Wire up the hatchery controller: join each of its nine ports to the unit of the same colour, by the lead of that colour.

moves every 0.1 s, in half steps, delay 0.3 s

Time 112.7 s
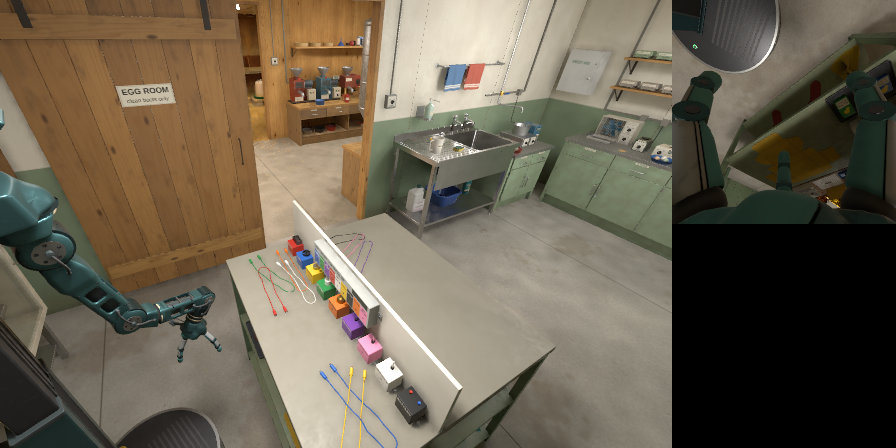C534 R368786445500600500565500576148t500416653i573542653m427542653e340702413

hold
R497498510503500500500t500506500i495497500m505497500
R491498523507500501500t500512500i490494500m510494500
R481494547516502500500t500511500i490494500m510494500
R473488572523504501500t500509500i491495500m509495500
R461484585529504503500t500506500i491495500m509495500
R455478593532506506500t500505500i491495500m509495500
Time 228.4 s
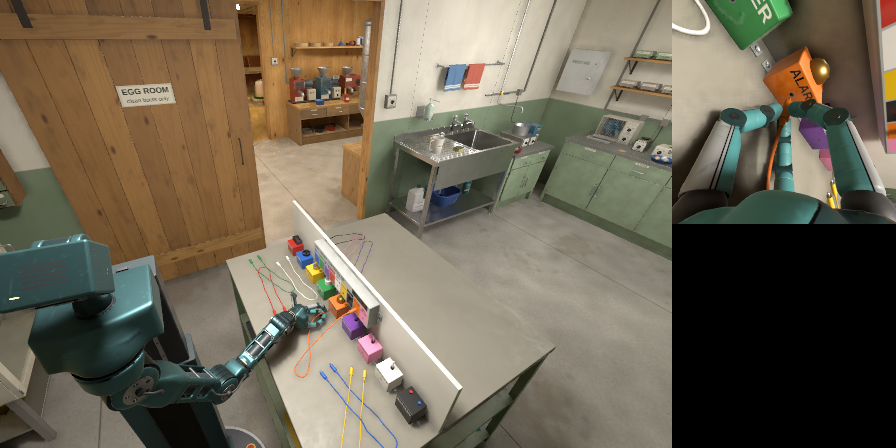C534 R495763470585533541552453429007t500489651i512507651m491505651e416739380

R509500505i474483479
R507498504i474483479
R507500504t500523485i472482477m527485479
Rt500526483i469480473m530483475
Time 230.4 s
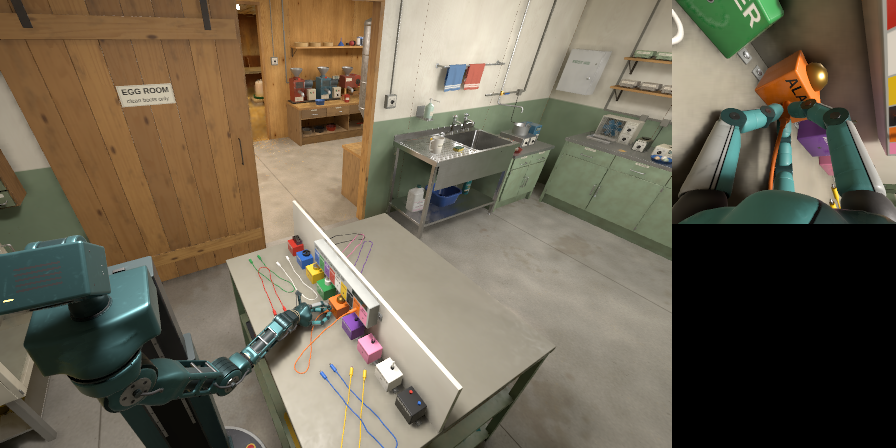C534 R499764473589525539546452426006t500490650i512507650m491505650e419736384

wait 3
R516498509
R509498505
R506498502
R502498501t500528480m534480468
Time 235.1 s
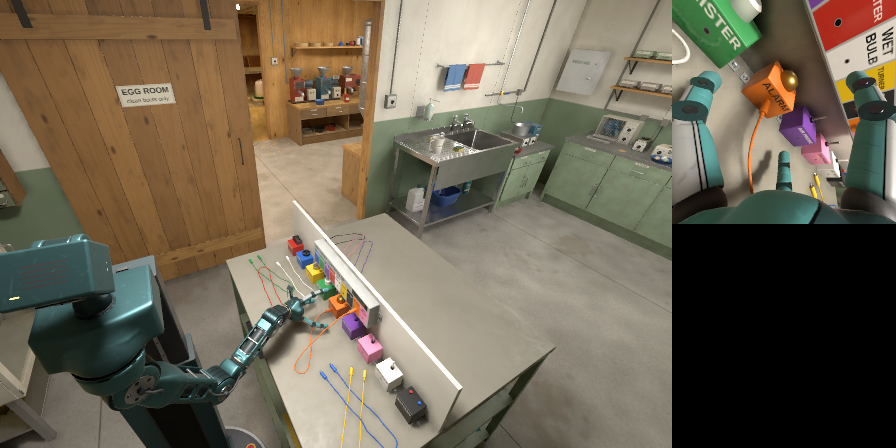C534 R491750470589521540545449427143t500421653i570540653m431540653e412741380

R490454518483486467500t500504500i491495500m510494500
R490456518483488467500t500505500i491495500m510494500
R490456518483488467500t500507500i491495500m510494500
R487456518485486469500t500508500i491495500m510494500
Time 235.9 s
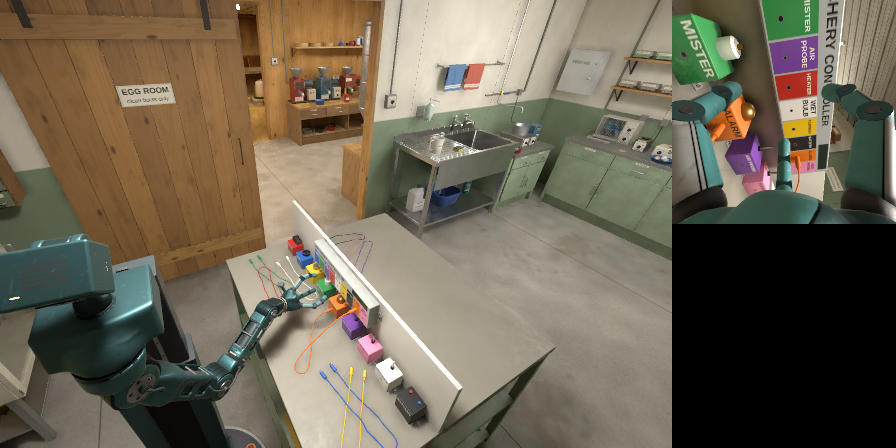C534 R486731478583492555526418449093t500441653i547527653m456525653e411740382

R490454518485486469500t500510498i490494485m510494488
R491456516483486470500t500512493i490494488m509495493
R491456516483488470500t500512489i491495493m503498497
R491456516483488467500t500512487i497498498m503498500
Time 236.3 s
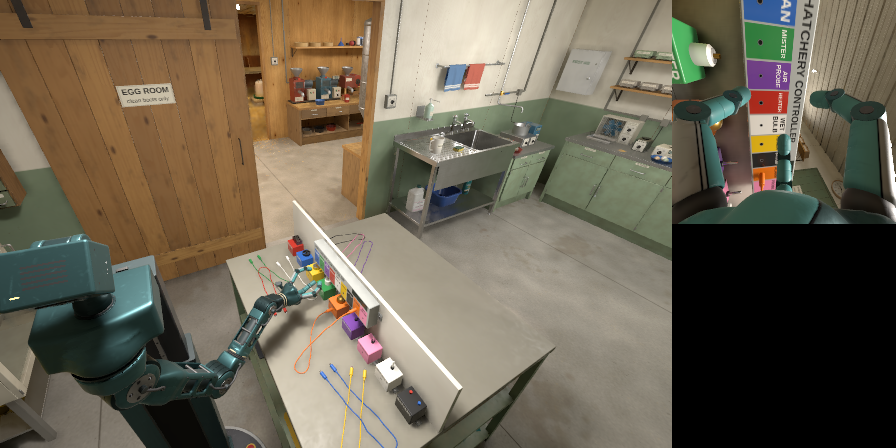C534 R484723481575482563511409460068t500449653i535520648m468518643e412739383

R490454518483486467500t500511490i497498499m502499500
R490454518485486469500t500508496i499500500m501500500
R490456518485486469500t500501503i491495496m507496496
R490454518485486469500t500494503i499499500m501500500
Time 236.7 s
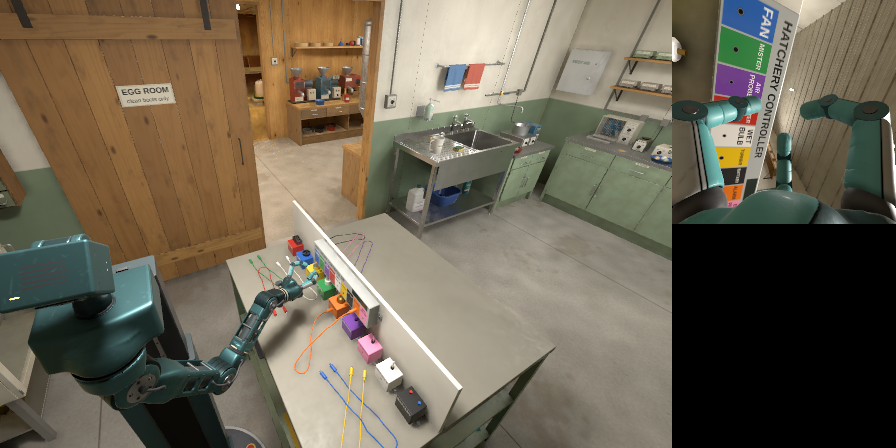C534 R482712485561473574490404473043t500467639i525514637m476514636e414737386

R490454515485488469500t500499498
R491454516483488467500t500506496i501501501m499500501
R490454518483486467500t500506498i502501501m498501501
R490454518485486469500t500503499
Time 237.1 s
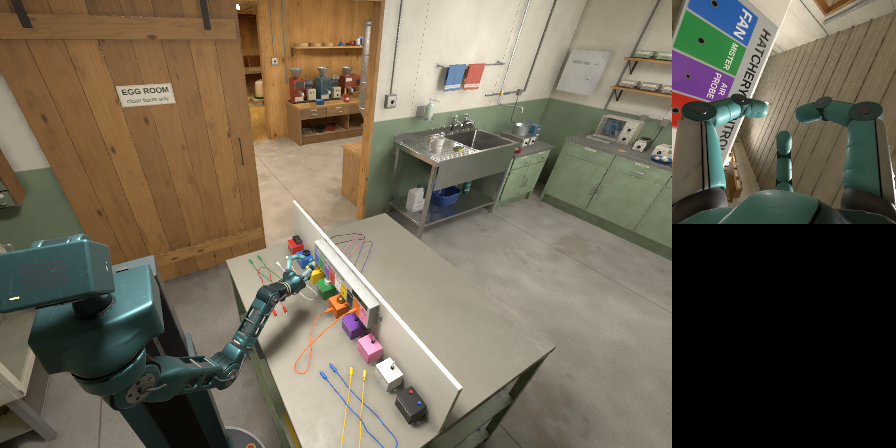C534 R479702490547469583470406482036t500468640i520512635m479512635e417734389

R490454518485488469500
R490452518483488467500
R490454518483486467500
R490454518485486469500
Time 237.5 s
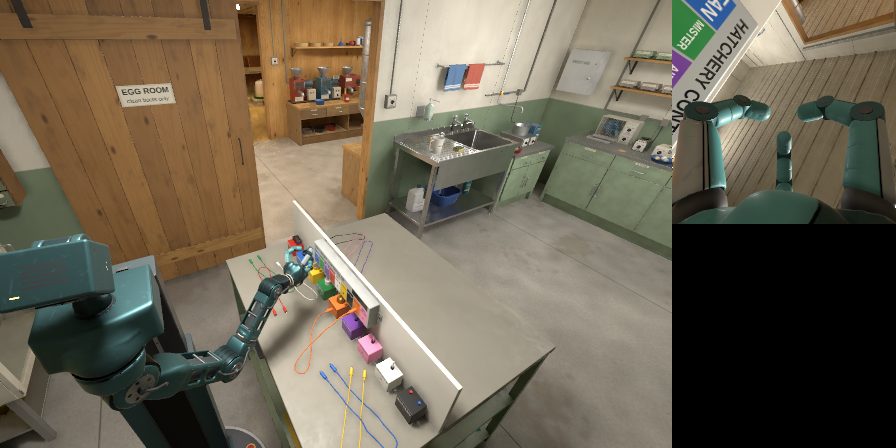C534 R477694493533470590453413488035t500474637i522513636m478513636e419731392

R491456516483488470500
R493460515485490474500
R492468512488490480500
R496482507495494488500
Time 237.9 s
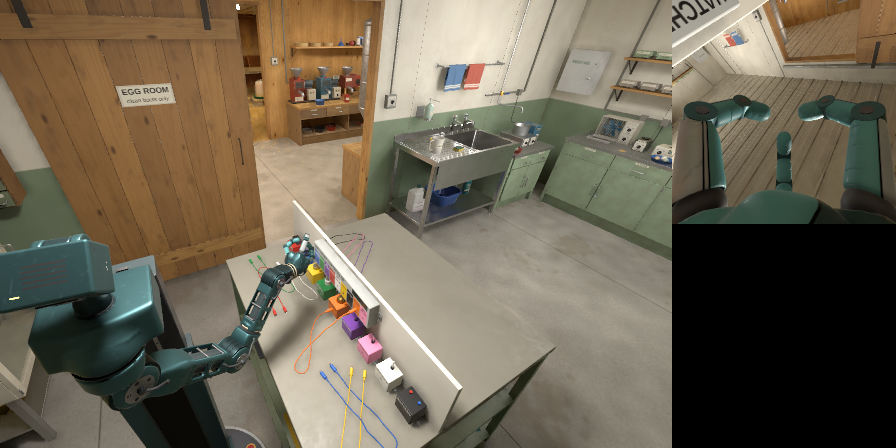C534 R474684497517475595434425492036t500474636i523513637m477513637e424725396

hold
hold
R498498499500500500500
hold
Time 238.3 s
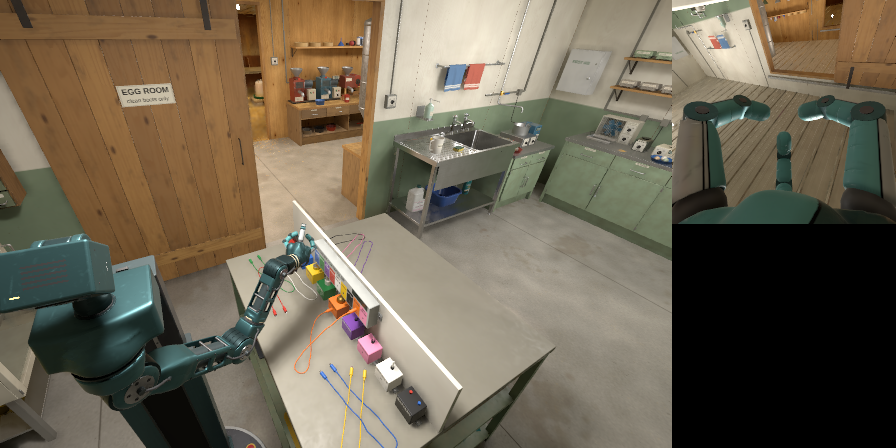C534 R472677500507481598424436493036t500474636i523513637m477513637e427719400

R500500500
hold
B495500500
B486500500
B475500500
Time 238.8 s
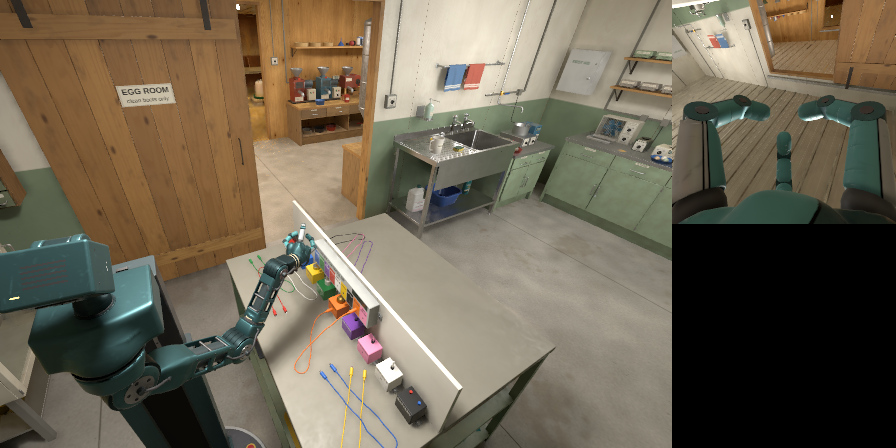C534 R472677500507481598424436493036t500474636i523513637m477513637e427719400

B465500501
B456500501
B448500501
B441500501
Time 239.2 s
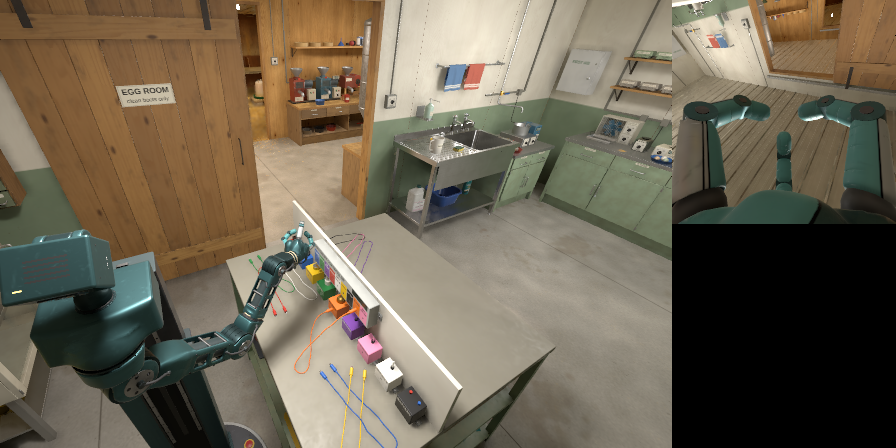C534 R468677507507480598424436493036t500474636i523513637m477513637e422719408

B436500502
B433500502
B431500502
B430500501
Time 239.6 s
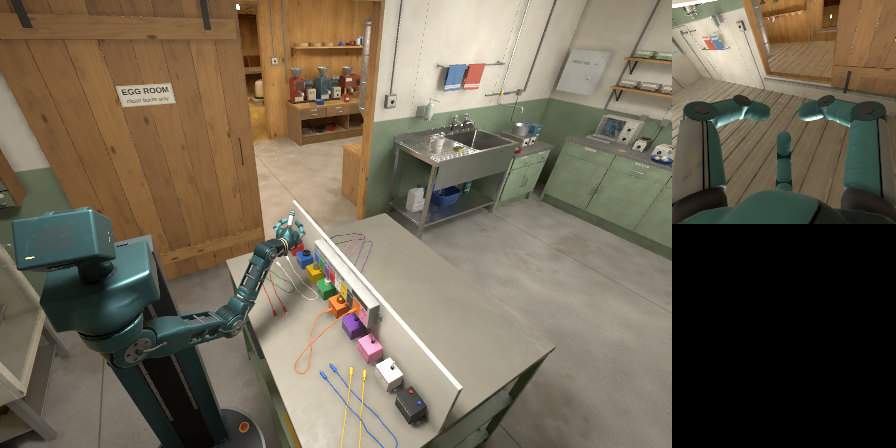C534 R458677526507480598424436493036t500474636i523513637m477513637e414719423

B431500501
B434500501
B439500502
B444500501
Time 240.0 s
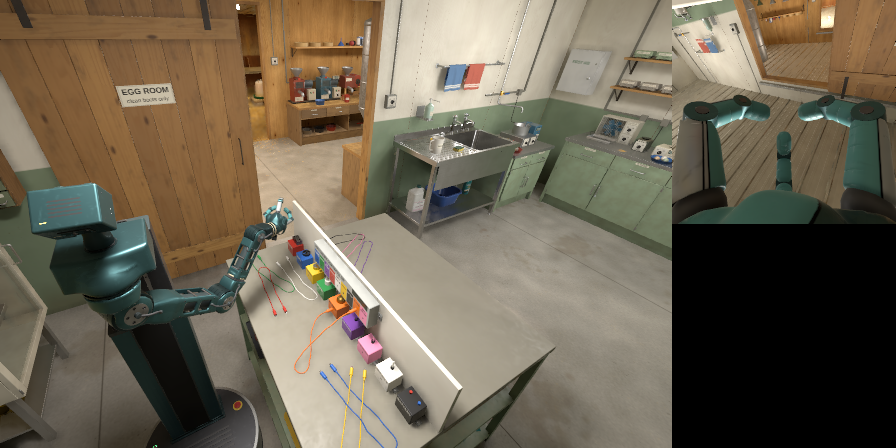C534 R441677555507481598424436492036t500474636i523513637m477513637e396719455

B451500501
B459500501
B469500501
B479500500
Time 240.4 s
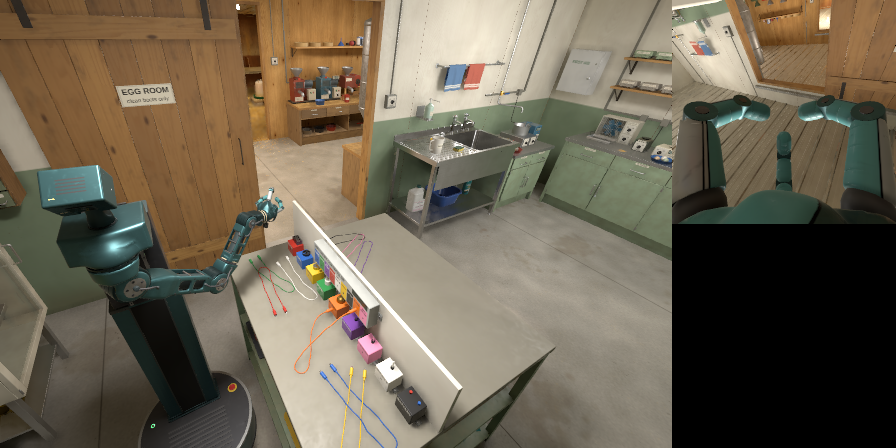C534 R428677577506481598424436492036t500474636i523513637m477513637e384719476

B489500500
hold
hold
hold
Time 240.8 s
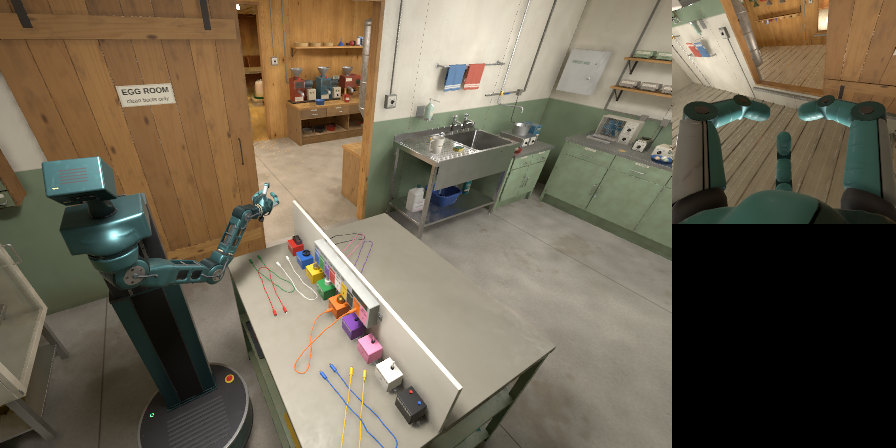C534 R423678586506481598424436492036t500474636i523513637m477513637e379719485

hold
hold
R498506499497498497500
R502512491492494494500
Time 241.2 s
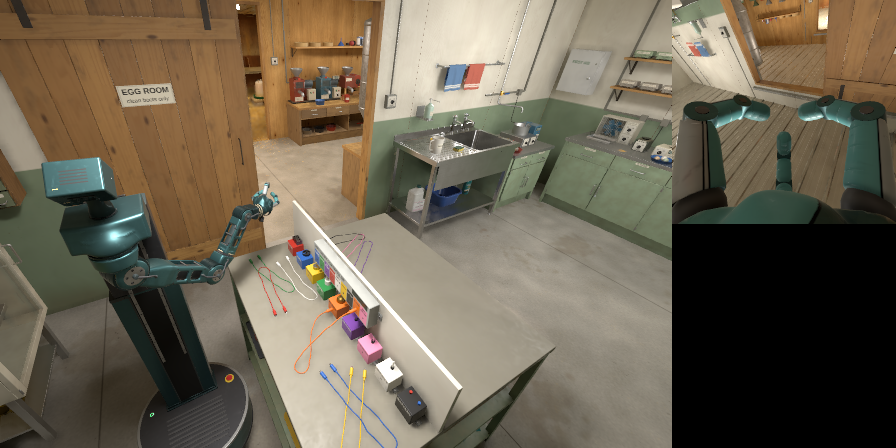C534 R424677585506480598424436492036t500474636i523513637m477513637e379719485

R505522485485490487500
R506532484480486483500
R504538483476482482500
R504540483474482481500
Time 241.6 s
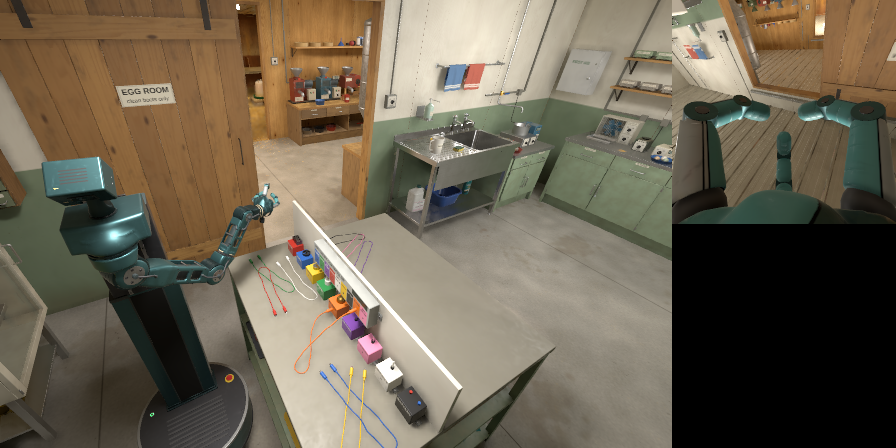C534 R424680584501486599421439493036t500474636i523513637m477513637e380720484

R506540481473482479500
R504540480473480479500
R504540480473480479500
R506540481474482478500
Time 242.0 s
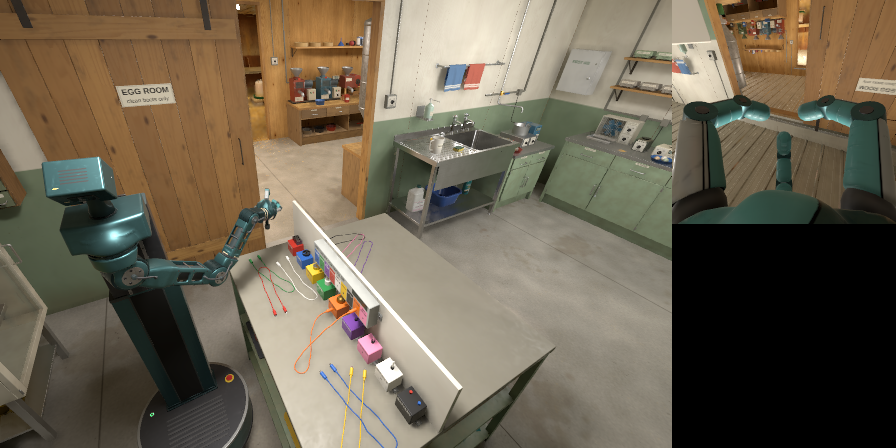C534 R424689581488505599414450492036t500474636i523513637m477513637e384719482

R506540481474482478500
R504540483474482481500
R504540483474482481500
R504540483473482479500
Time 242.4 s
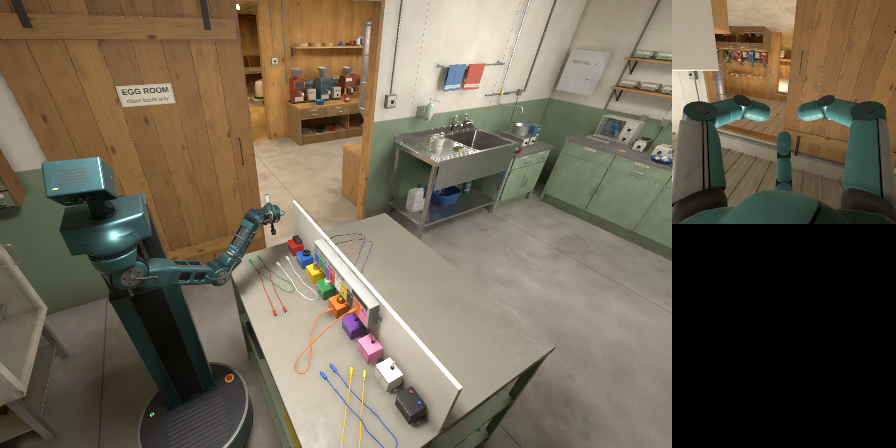C534 R425698576477526594408462488036t500474636i523513637m477513637e388717481

R503540481473482479500
R503540481474482478500
R501542483474482478500
R503540484473482479500
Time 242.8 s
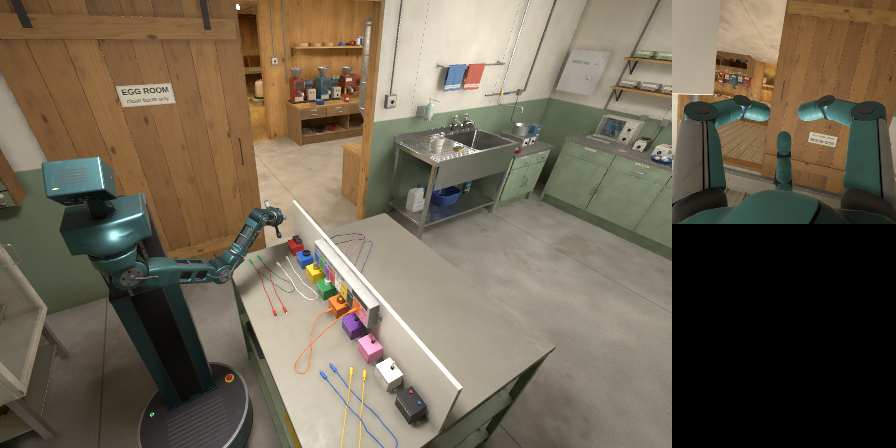C534 R426708572471547583405473482036t500474636i523513637m477513637e390714481

R503540484474482481500
R503540484474482481500
R501542483473480479500
R501540483474480478500
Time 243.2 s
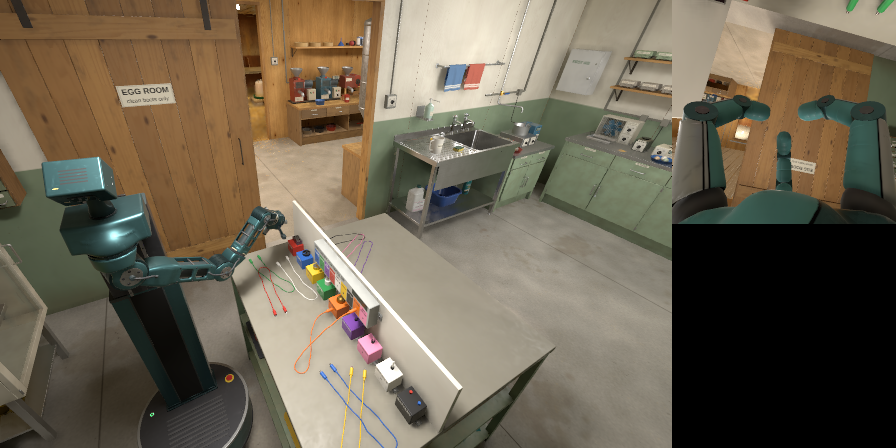C534 R427717568469566568405484473036t500474636i523513637m477513637e391712483

R501540483474482478500
R501540483473482479500
R501540483474482481500
R501542483476482479500
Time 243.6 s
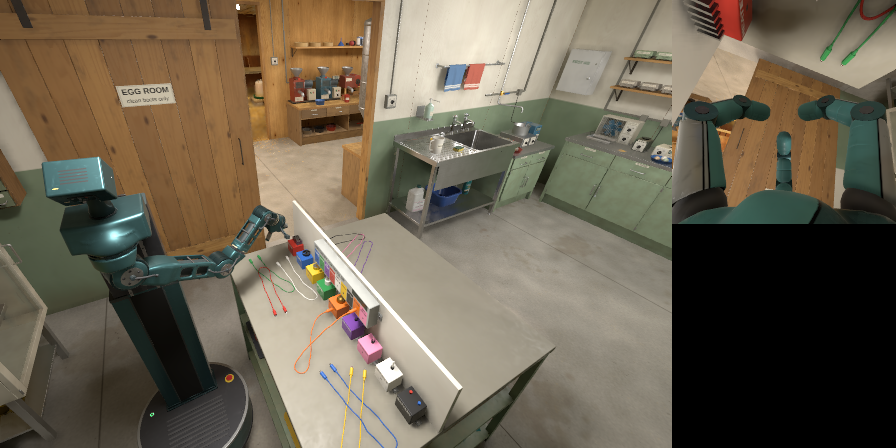C534 R427726564473582549408492462036t500474636i523513637m477513637e390710485

R500544484474482478500
R500542484473482479500
R501542483473482479500
R501542483476482479500
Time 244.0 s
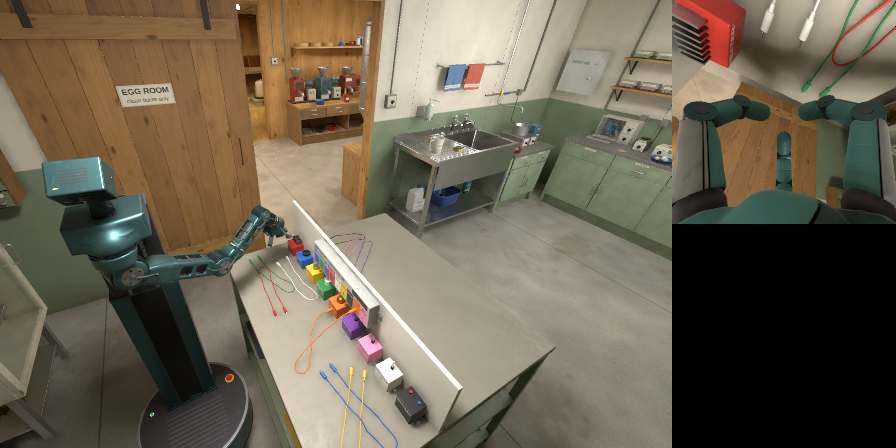C534 R428736560481594529413497451036t500474636i523513637m477513637e387710487

R500542484476484479500
R502536486477484481500
R501528490483488486500
R501518493489492491500
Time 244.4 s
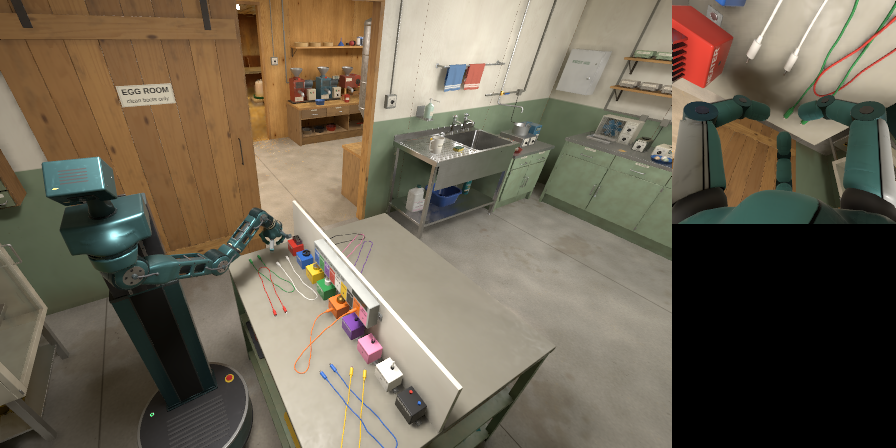C534 R429745556493599510420500440036t500474636i523513637m477513637e384711489

R500510497
hold
R498500499500500500500
hold
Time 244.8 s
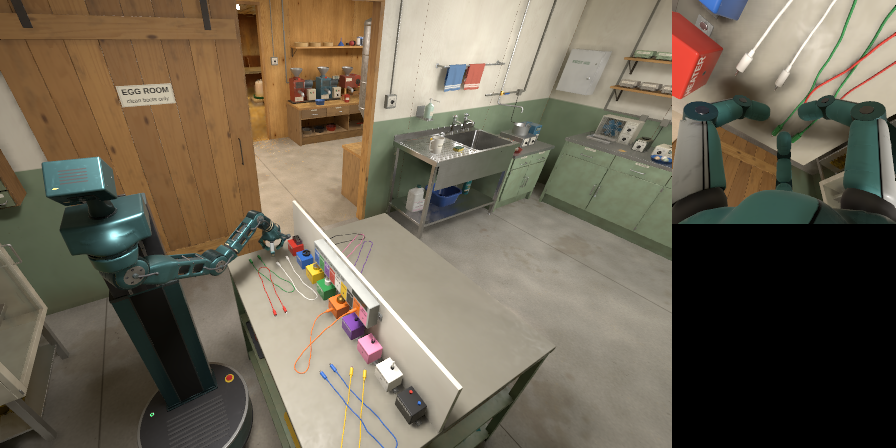C534 R429749554500600500424500435036t500474636i523513637m477513637e381712489

hold
hold
R504512498500502500500
R508526497
R514546493500504500500
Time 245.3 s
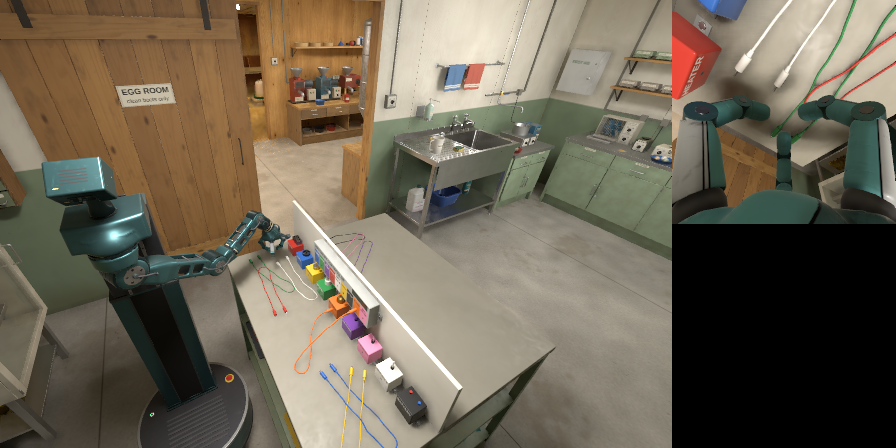C534 R429749554500600500424500435036t500474636i523513637m477513637e381712489

R516556493500506500500
R515562492500506500500
R512558495500506500500
R508550497
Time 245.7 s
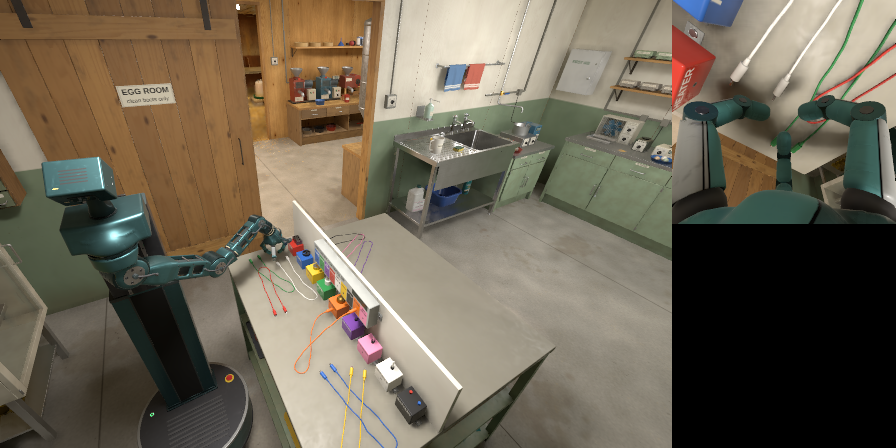C534 R431758553500600500422500437036t500474636i523513637m477513637e382714488

R504538498
R501526498
R501518498
R500512500
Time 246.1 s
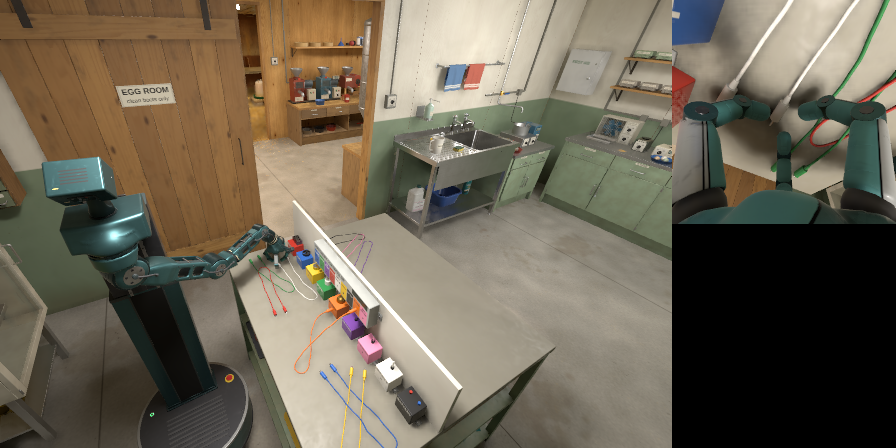C534 R433769552500600500421499439036t500474636i523513637m477513637e382715487

R500510500
hold
hold
hold
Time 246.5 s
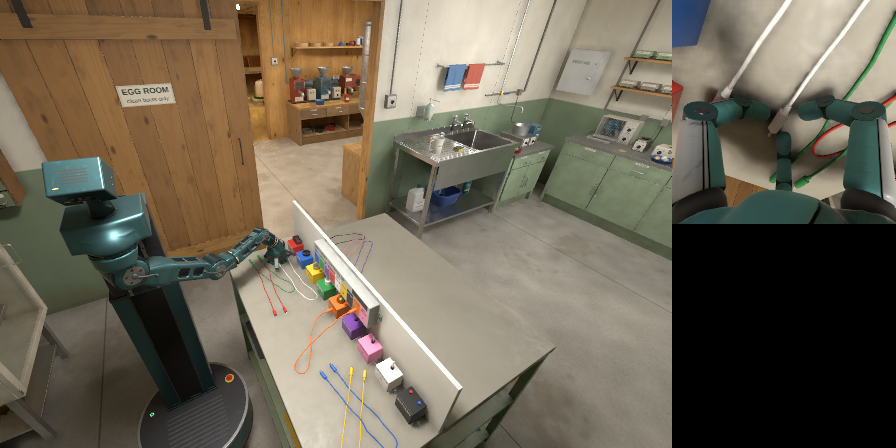C534 R433771552500600500421500439036t500474636i523513636m477513636e382715487

Rt500505500i496498500m504498500
hold
Ri496498500m504498500
Rt500503501i496498501m504498501
Ri496498501m504498501
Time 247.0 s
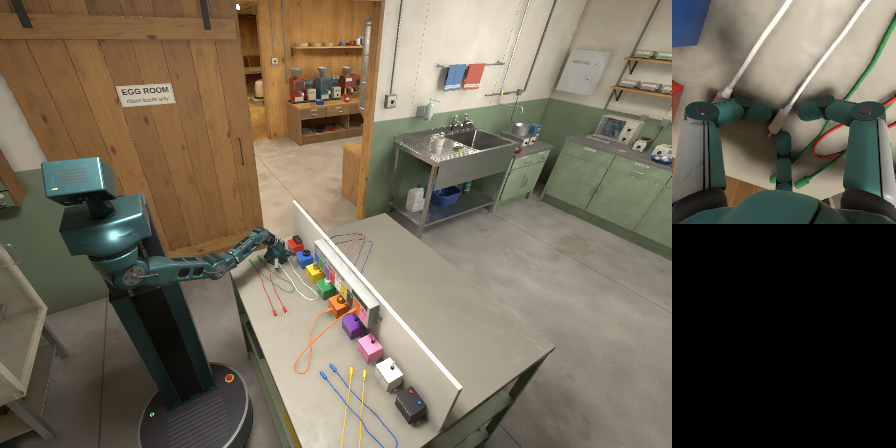C534 R434771552500600500421500439030t500478636i521512636m480512636e382715487

Rt500503500i496498500m504498500
Rt500503500i496498500m504498500
Rt500504500i496498500m504498500
Rt500499500i496498500m504498500
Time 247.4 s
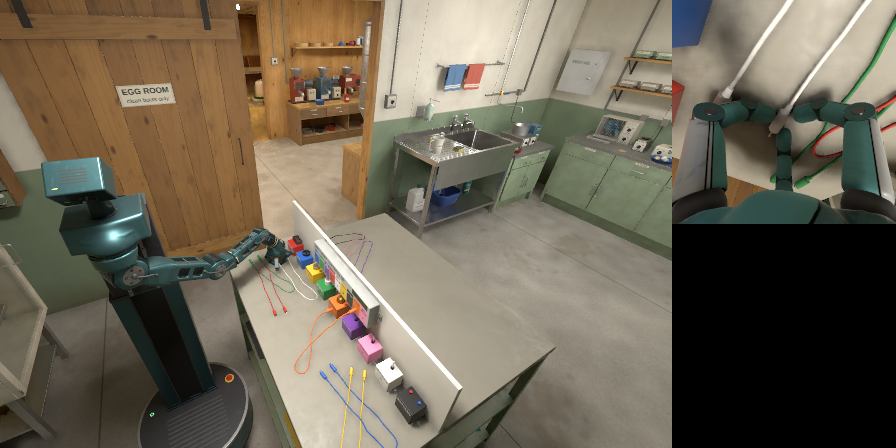C534 R434771552500600500421500439022t500480637i517510636m483510636e382715487

Rt500500499i498499499m502499499
Rt500502498i496498497m503498497
Rt500504498
Rt500505498i496497497m503498498
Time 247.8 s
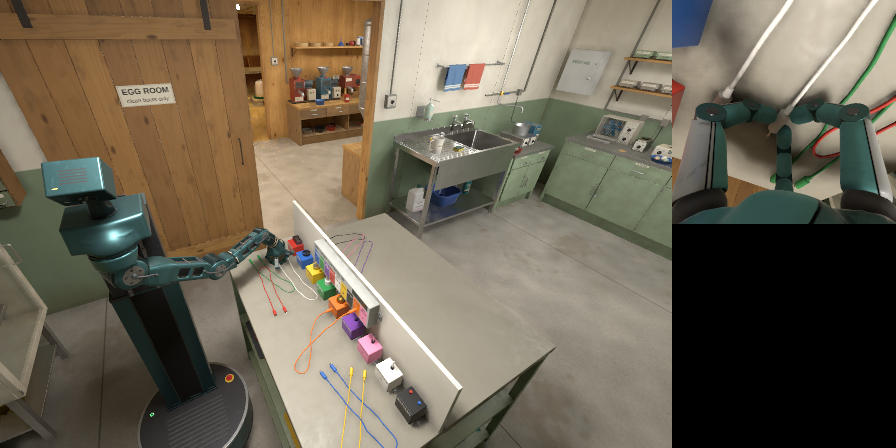C534 R434771552500600500421500439016t500481636i514508636m487508636e382715487

hold
hold
Rt500503499i497497498
hold
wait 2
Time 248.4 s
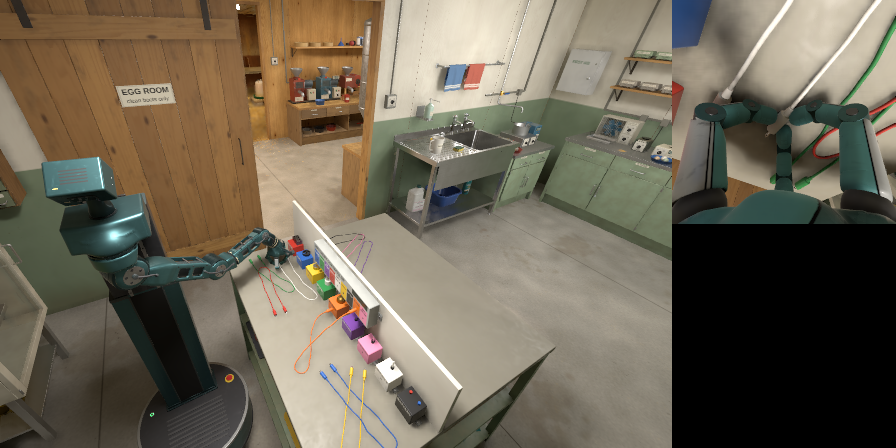C534 R434771552500600500421500439014t500483636i513507635m488507635e382715487

hold
Ri497497498m501498499
Ri497497498m501498499
Ri497496498m501498499
Ri497496498m501498499
Ri497496498m501498500
R498500499i497496498m501498500
R498492499t500504498i497496498m501498499
R500486500t500503498i498497498m500498499
R500480500i499497499m499499500
R500476500i499497498m499499500
R498474499i499497498m499499500
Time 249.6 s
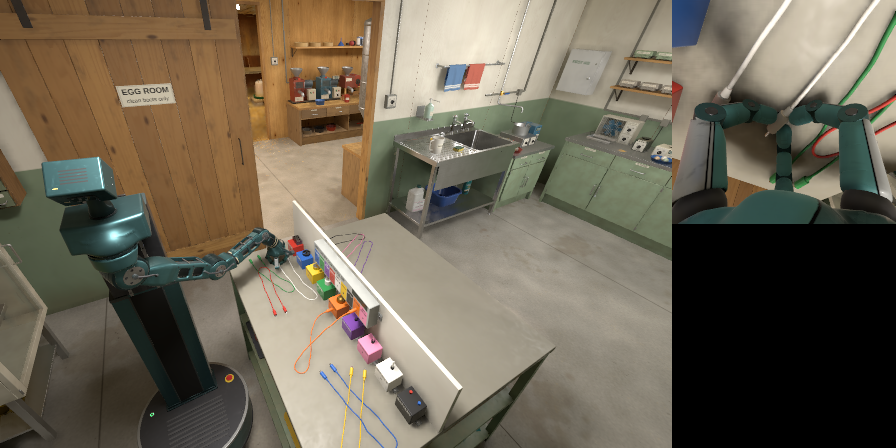C534 R433771552500600500421500439014t500482636i513507636m488507635e382715487

R497464497i499497498m500498500
R492450494i499497499m500498500
R489434488i499497499m500498500
R487422484503502500500i499497499m500498500
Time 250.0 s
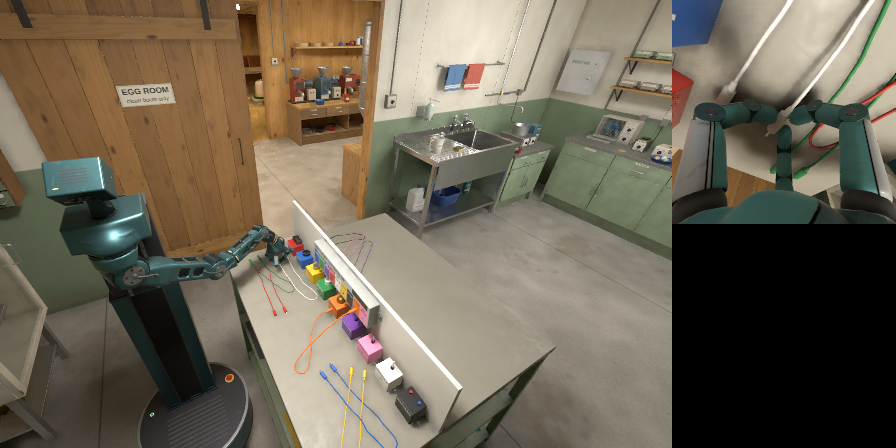C534 R433766551500600500421500439015t500483636i513508635m487507636e382715487

R491412482509504502500i498497498m500498499
R498406480515506507500t500504498i498496498m500498499
R507398480521508510500i497496498m501497499
R514392480526510509500i497496498m501497499
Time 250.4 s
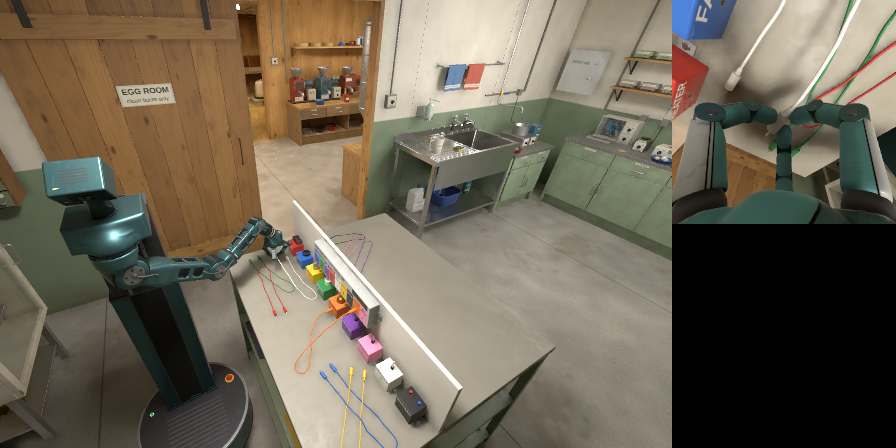C534 R431751549500600502420501440015t500483636i513508636m488507636e382716486

R516390482529510509500i497496498m501497499
R514390480528510511500i497496497m501497499
R514390480528510511500i497496497m500497499
R516390482528512511500t500503498i499497498m499498500
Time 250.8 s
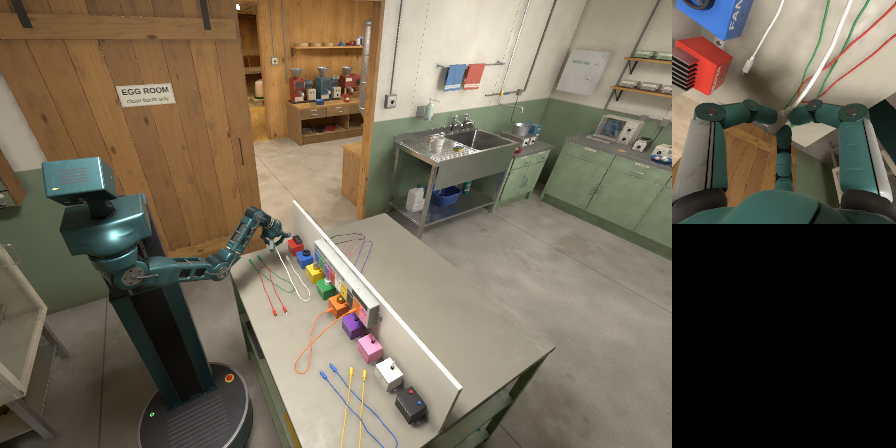C534 R433729545495598519416506446014t500483636i513507636m488507635e388713484

R516390482529512509500i499497498m499498500
R514390480529510509500i499497499m499498500
R514390480531510510500i498497499m499498500
R514390480531510510500i498497499m499498500
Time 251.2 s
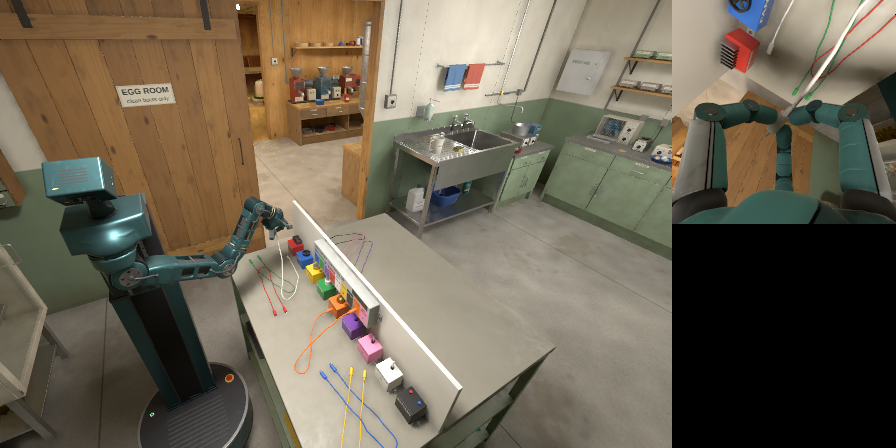C534 R436705542490591540412510455014t500483636i513508636m488507635e397705482

R514392480529510509500i498497498m499498500
R514390483529510509500i498497498m499498500
R514390483528512511500i498497498m499498500
R513392482529512512500i498497499m500498500
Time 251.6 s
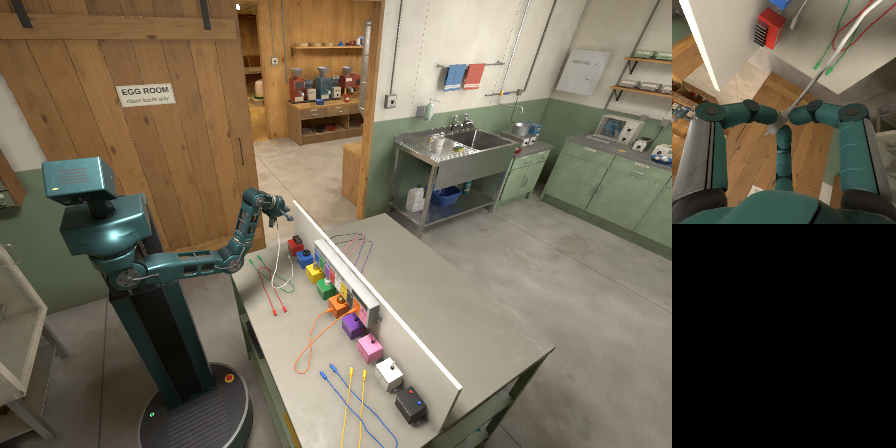C534 R439682539488579560408513464015t500483636i513508636m487507636e406695478

R514392480531510510500i498497499m500498500
R514392480530510508500i498497498m500498499
R513390482529512509500i498497498m499498500
R511392483529512509500i498497498m499498500
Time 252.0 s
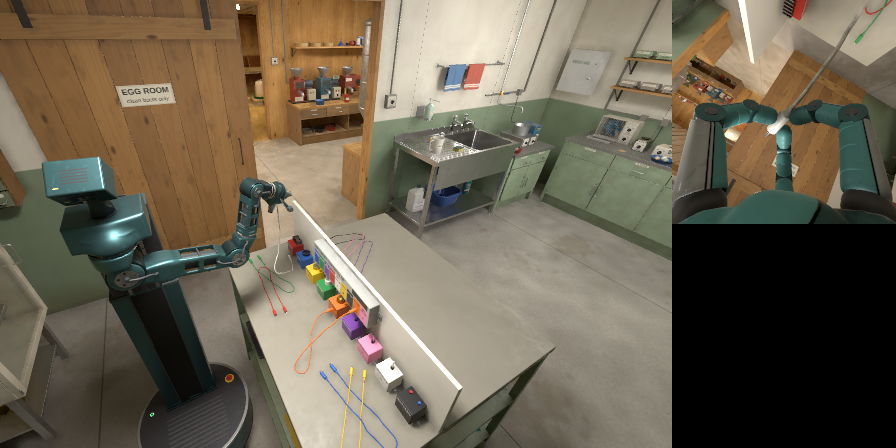C534 R442658535488564576404512475015t500483636i513508636m487507636e413684474

R514392483529510509500i498497498m499498500
R513392482531510510500i498497498m500498500
R513392482532512509500i498497498m500498500
R513392482530512508500i498497498m500498500
